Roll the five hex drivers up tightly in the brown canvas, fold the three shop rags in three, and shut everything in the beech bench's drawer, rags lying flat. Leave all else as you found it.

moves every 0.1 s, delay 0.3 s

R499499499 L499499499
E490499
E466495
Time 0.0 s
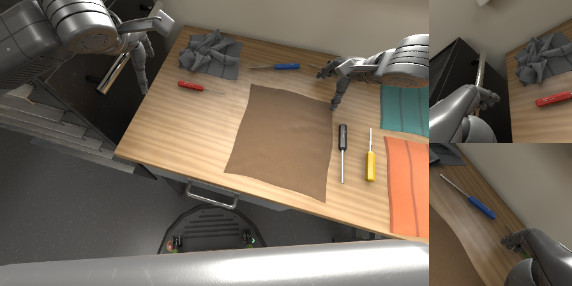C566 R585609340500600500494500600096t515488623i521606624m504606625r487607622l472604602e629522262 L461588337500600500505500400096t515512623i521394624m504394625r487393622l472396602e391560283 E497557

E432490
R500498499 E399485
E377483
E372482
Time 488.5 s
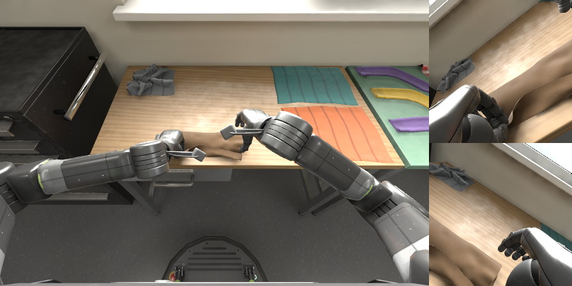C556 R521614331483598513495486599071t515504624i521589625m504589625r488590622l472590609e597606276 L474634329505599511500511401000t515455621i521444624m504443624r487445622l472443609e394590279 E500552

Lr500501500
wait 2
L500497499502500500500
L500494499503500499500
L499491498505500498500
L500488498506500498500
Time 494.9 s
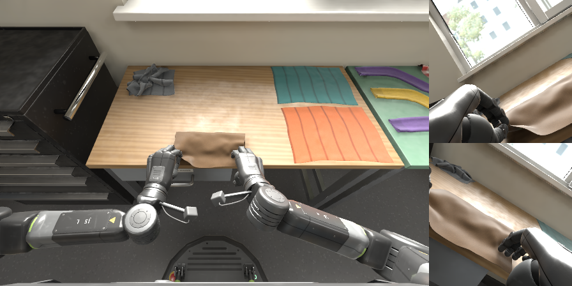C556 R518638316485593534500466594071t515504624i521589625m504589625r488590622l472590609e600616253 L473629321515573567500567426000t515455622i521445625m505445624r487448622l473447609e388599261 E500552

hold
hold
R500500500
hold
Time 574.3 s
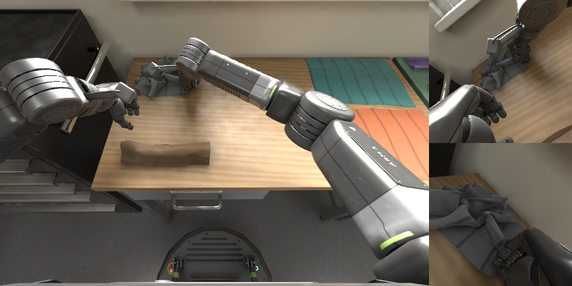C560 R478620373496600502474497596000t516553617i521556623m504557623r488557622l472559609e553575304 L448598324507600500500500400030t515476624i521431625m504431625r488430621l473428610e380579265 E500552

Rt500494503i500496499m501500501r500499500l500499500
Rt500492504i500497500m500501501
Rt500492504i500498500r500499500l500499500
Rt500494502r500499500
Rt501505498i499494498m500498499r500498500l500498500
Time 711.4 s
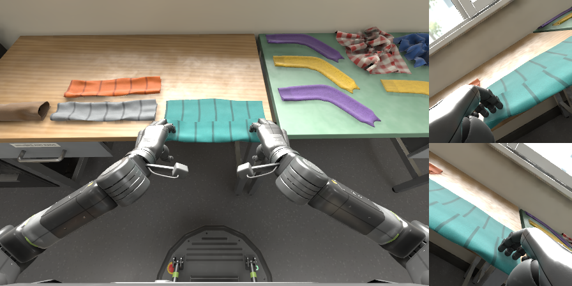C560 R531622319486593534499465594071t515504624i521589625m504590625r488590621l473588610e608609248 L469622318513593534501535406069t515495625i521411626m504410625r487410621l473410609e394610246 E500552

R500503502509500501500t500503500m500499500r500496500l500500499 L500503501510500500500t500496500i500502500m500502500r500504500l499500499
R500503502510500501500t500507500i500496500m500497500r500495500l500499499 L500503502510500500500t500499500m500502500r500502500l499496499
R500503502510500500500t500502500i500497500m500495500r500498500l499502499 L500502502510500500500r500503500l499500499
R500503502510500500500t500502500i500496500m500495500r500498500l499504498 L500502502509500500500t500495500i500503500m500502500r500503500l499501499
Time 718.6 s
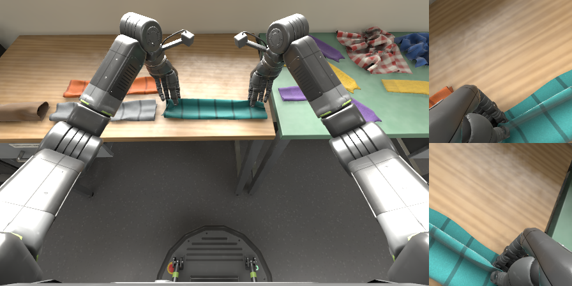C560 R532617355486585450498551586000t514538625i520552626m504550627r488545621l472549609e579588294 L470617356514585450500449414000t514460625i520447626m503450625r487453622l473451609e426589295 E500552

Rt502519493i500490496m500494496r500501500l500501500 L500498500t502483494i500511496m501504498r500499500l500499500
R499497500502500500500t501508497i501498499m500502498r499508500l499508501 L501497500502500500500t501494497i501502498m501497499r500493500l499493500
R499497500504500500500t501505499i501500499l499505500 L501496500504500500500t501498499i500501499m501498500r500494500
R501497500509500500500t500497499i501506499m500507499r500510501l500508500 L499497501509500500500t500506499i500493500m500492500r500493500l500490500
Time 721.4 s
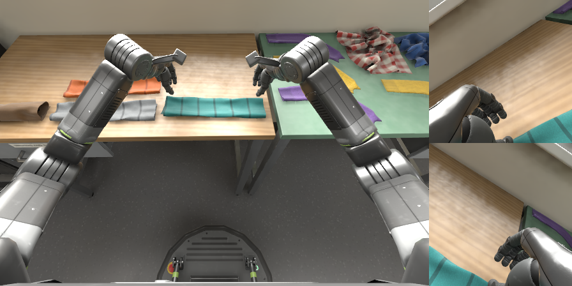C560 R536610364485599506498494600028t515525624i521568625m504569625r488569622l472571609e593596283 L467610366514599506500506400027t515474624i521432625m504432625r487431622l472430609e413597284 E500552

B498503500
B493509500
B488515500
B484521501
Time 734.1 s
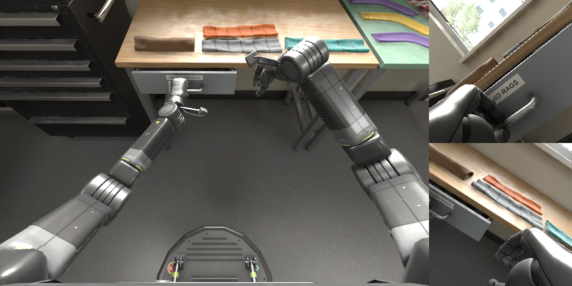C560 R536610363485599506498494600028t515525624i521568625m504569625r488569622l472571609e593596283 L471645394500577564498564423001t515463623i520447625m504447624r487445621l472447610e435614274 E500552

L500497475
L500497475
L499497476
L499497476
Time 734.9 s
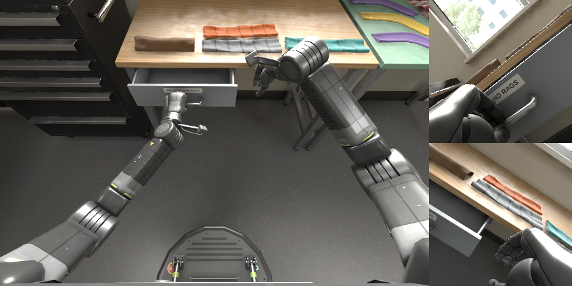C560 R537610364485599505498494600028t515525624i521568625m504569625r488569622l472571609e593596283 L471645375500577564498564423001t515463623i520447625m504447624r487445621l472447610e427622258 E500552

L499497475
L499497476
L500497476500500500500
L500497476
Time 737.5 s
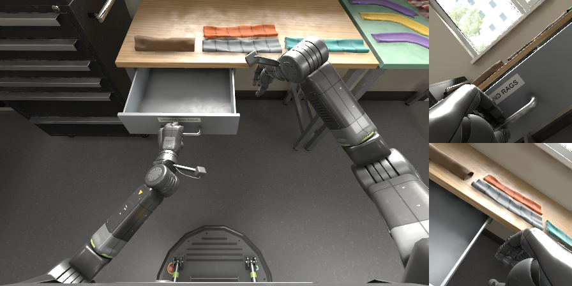C560 R537610364485599506498494600028t515525624i521568625m504569625r488569622l472571609e593596283 L471645341500577564497564423001t515463623i520447625m504447624r487445621l472448610e420626229 E500552

L500497492
L500497492
L500497493
L500497493
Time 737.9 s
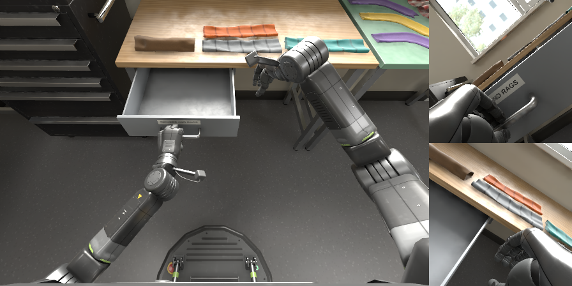C560 R537610364485599506498494600028t515525624i521568625m504569625r488569622l472571609e593596283 L471645338500577564497564423001t515463623i520447625m504447624r487445621l472448610e420626227 E500552

L500497492
L500497492
L500497492
L500497492
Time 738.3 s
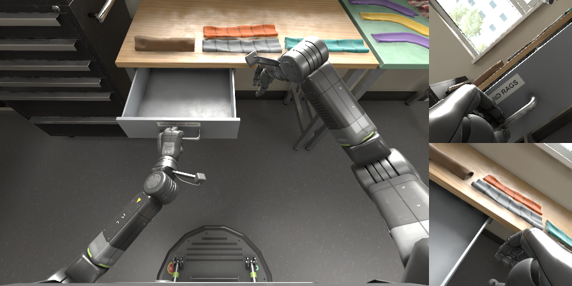C560 R537610364485599506498494600028t515525624i521568625m504569625r488569622l472571609e593596283 L471645336500577564497564423001t515463623i520447625m504447624r487445621l472448610e420626225 E500552

L500497492
L500497492
L500497492
L500497492
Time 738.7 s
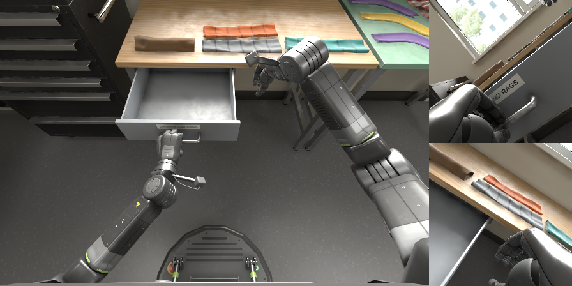C560 R537610364485599506498494600028t515525624i521568625m504569625r488569622l472571609e593596283 L471645334500577564497564423001t515463623i520447625m504447624r487445621l472448610e420626222 E500552

L500497492
L500497492
L500497492
L500497492
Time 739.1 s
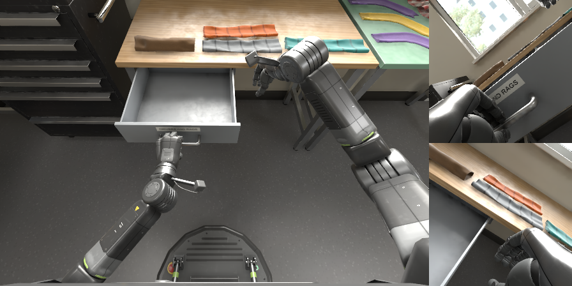C560 R537610364485599506498494600028t515525624i521568625m504569625r488569622l472571609e593596283 L471645331500577564497564423001t515463623i520447625m504447624r487445621l472448610e419626221 E500552

L500497492
L500497492
L500497492
L500497492
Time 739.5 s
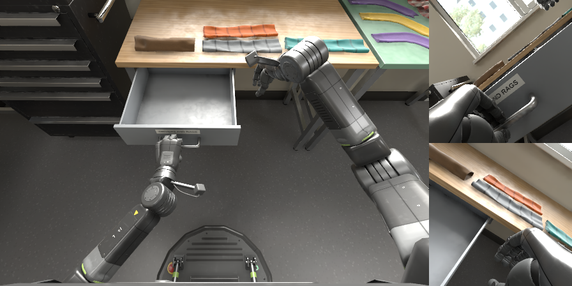C560 R537610364485599506498494600028t515525624i521568625m504569625r488569622l472571609e593596283 L471645328500577564497564423001t515463623i520447625m504447624r487445621l472448610e419625218 E500552

L500497493
L500497492
L500497492
L500497492
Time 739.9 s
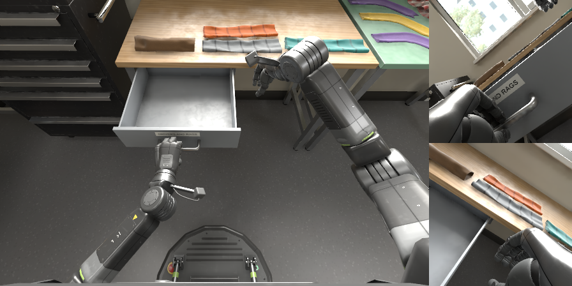C560 R537610364485599506498494600028t515525624i521568625m504569625r488569622l472571609e593596283 L471645326500577564497564423001t515463623i520447625m504447624r487445621l472448610e419625215 E500552

L500497492
L500496492
L500496492
L500497493
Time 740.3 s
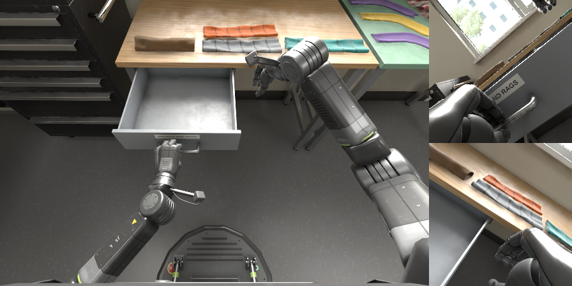C560 R537610364485599506498494600028t515525624i521568625m504569625r488569622l472571609e593596283 L471645324500577564497564423001t515463623i520447625m504447624r487445621l472448610e419624213 E500552

L500497493
L500497492
L500499499500500500500
hold
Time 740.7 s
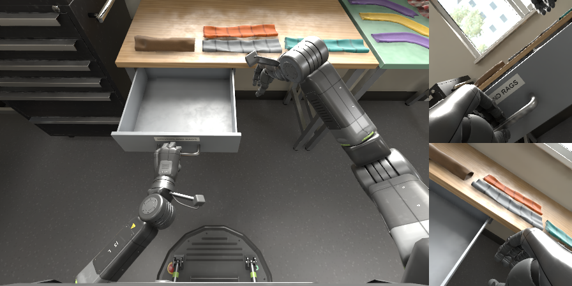C560 R537610364485599505498494600028t515525624i521568625m504569625r488569622l472571609e593596283 L471645322500576564497564424001t515463623i520447625m504447625r487445621l472448610e418624211 E500552

hold
hold
hold
Lt502478491i500512495m500505498r501502499l501502499
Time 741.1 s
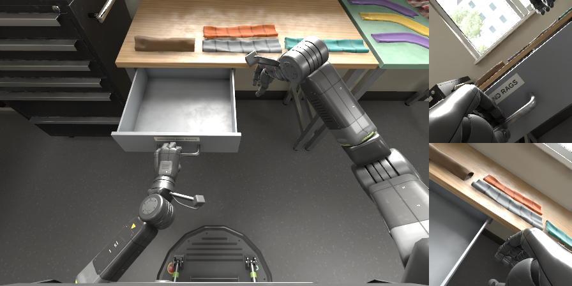C560 R537610364485599506498494600028t515525624i521568625m504569625r488569622l472571609e593596283 L471645322500576565497565424000t515462623i520447625m504447624r487445621l472448609e418624212 E500552

Lt501493498i500504499m500502499r500501500l500501500
Lt500501500i500499500m500499500r500499500l500499500
Lt500501500i500499500m500499500r500499500l500498500
Lt500501499i500499499m500498499r500498500
Lt500501499i500498499m500498499r500497500l500498500
Lt500506500i500492500m500492500r500493500l500491500
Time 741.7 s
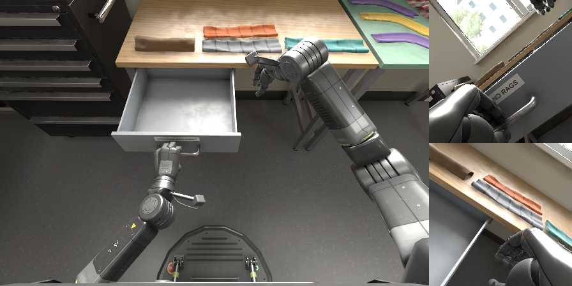C560 R537610364485599506498494600028t515525624i521568625m504569625r488569622l472571609e593596283 L471645322500576565497565424003t515464624i520446625m504446625r487444622l472448610e419624212 E500552

Lt500513501i500485500m500489500r500491500l500482500
Lt500510501m500488501r500490500l500485500
Lt500504501i501494501m500493501
hold
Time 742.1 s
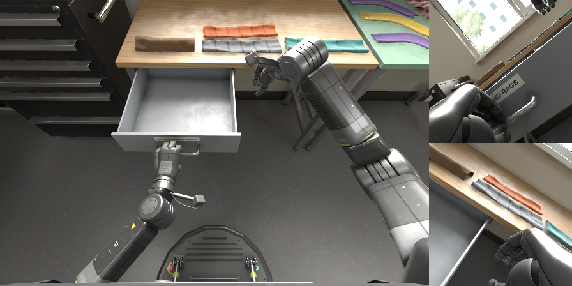C560 R537610364485599506498494600028t515525624i521568625m504569625r488569622l472571609e593596283 L471645322500576564497564424010t515467623i520442625m504442624r487440621l472443609e419624212 E500552

Li501501500
hold
hold
hold
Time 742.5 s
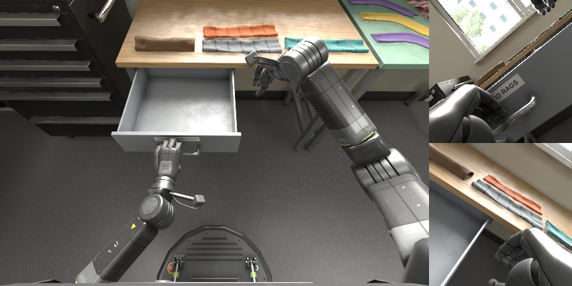C560 R537610364485599506498494600028t515525624i521568625m504569625r488569622l472571609e593596284 L471645322500577564497564424029t515476625i521431625m504431625r487430622l472428609e419624211 E500552

L500497499
L500495497
L500493495
L500491493
L500488492
L500486491
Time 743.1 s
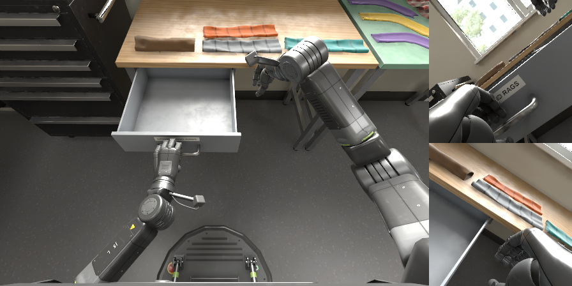C560 R537610364485599506498494600028t515525624i521568625m504569625r488569622l472571609e593596283 L471644321500577564497564423029t515476625i521431625m504431625r487430622l472428609e418624211 E500552

R501499499 L500485491499500500500
R503499499t500496500i500504500m500503500r500504500l500503500 L501483492498500500500t500503500i500497500m500497500r500497500l500497500
R508500499t500491500i500509500m500509500r500509500l500509500 L502479495495500499500t500508500i500492500m500492500r500492500l500492500
R512501498t500486500i500514500m500514500r500512500l501511500 L503476498492500498500t500513500i500487500m500487500r500488500l500487500e495502519
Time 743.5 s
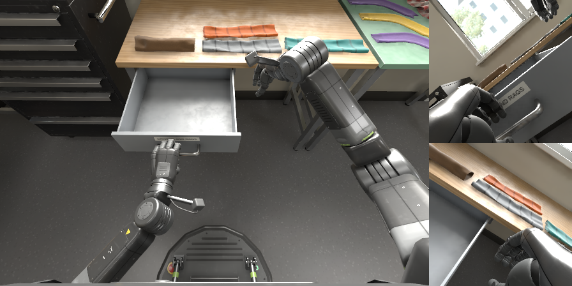C560 R537610364485599506498494600028t515525624i521568625m504569625r488569622l472571609e593596283 L471638317500577564497564423029t515476625i521431625m504431625r487430622l472428609e417623209 E500552

R516502498t500483500i500516500m500516500r500514500l501513500 L504474500488501498500t500516500i500484500m500484500r500486500l501487500
R519502498i500512500m500512500r500513500l501509500 L505472502485501498500t500513500i500488500m500488500r500488500l501491499
R521502498r500508500l500505500 L507471504485501498500
R520502497l500503499 L509473507485501498500l500497499
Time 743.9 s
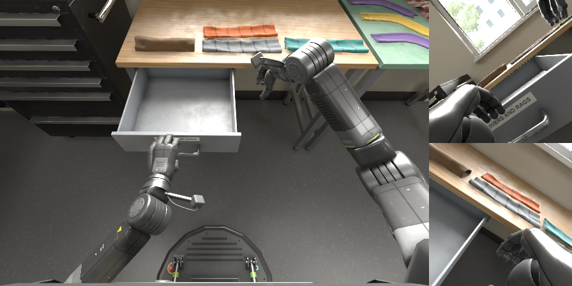C560 R540610364485599506498494600051t515514624i521580625m504580625r488579622l473581609e595596282 L472630316501582557498557418050t515486625i521420625m504420625r487420622l472417610e416623212 E500552

R516501497499500499500l499503499 L511479513486500498500
R513501497 L513484520487500499500
R510502498498501498500 L516490528489500500500e526496555
R507502498497501498500 L519494535490500500500e515488559
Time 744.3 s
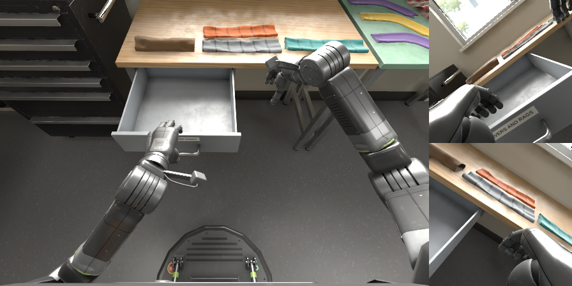C560 R549612363486599505498495600070t515505624i521589625m504589625r488590622l473589609e601596278 L476619318505593536499536407070t515496625i521411625m504411625r487411622l473410609e424627235 E500552

R506502498497501498500 L519497537490500500500e507481559
R506502497497501497500 L519497537491500500500e504476556
R506502497498501497500 L519497537491500499500e504473552
R505501497498500497500 L519497537491500499500e505470548
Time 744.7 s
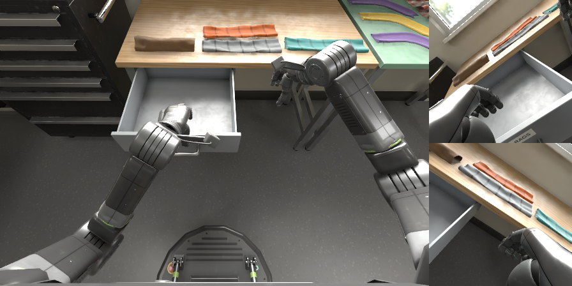C560 R553613362488599502499498600070t515505624i521589625m504589625r488590622l472590609e602595277 L482617330505597522499522403070t515496625i521411625m504411625r487410622l473408608e431625252 E500552

R505501497497500498500 L519497538491500500500e506467545
R505501497497501498500 L519497538491500500500e508465542
R505501498498501498500 L517498534492500499500e507466536
R504501498498500498500 L514498527494500499500e505469528
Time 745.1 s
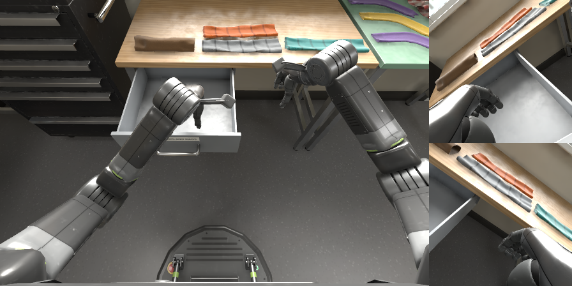C560 R556614360492600498500502600070t515505624i521589625m504589625r488590622l472590609e603594277 L492616347505600506499506400070t515496625i521411625m504411625r487410622l473408608e434610279 E500552

R503500498 L510497520496500499500e506478518
R501499498499500499500 L506498512498500499500e507488510
L502500505
R499499499 L500499501500500500500
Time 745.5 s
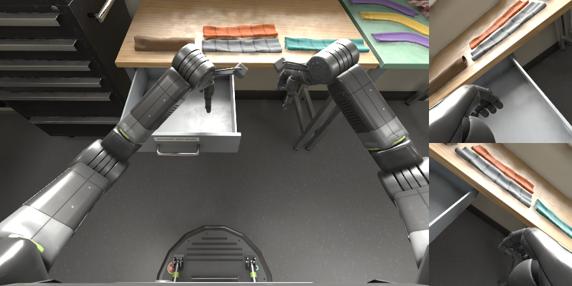C560 R558615360494600495501505600070t515505624i521589625m504589625r488590622l472590609e603594277 L498615358504600496499496400070t515496625i521411625m504411625r487410622l473408608e437599290 E500552

R499499499
hold
R499497499 L499498499
R499491499501500500500e495498499 L499492499e508500495
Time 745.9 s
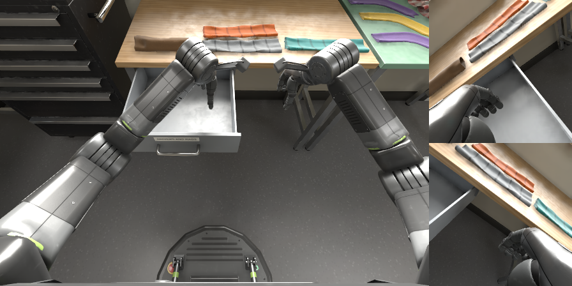C560 R558616360495600495501506600070t515505624i521589625m504589625r488590622l472590609e603593277 L499615360505600494499494400070t515496625i521411625m504411625r487410622l473408608e438596293 E500552

R499482499e490492497 L499482499501500500500e515495489
R499475499e487486496 L500475498e519488486
R500476499e487483497 L499476498e518484486
R499482499e487485496 L499483499e517485487
R499489500e488492497 L499490500e516491488
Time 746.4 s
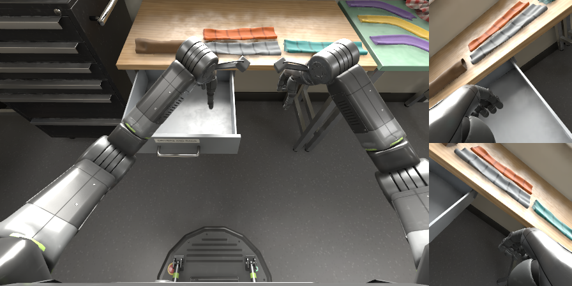C559 R558615362494600496501505600070t515505624i521589625m504589625r488590622l472590609e600595278 L499615362505600495499495400070t515496625i521411625m504411625r487410622l473408608e444598291 E500552

R499498500e490501498 L499498500e513500492
R499501499 L499501499499500500500e507503497
hold
hold
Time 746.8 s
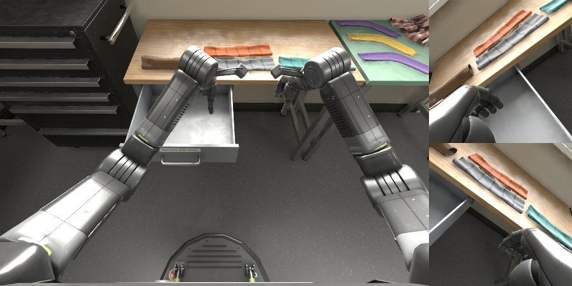C557 R558617366494600495501505600070t515505624i521589625m504589625r488590622l472590609e595600281 L499617367505600495499495400070t515496625i521411625m504411625r487410622l473408608e450603291 E500552

L499498499
B502500500
B508500500
B519500499
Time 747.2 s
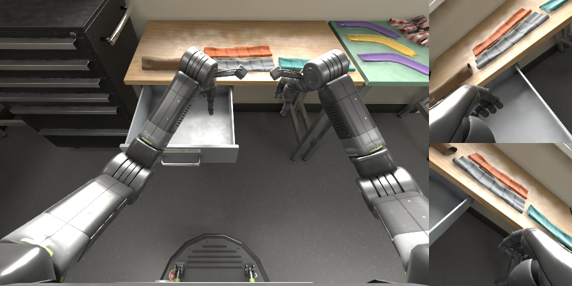C557 R558618366494600495501505600070t515505624i521589625m504589625r488590622l472590609e595600281 L499618367505600494499494400070t515496625i521411625m504411625r487410622l473408608e450603291 E500552

R499500502499500500500 B530500499
B541501499
B548501499
L499500501 B554501499
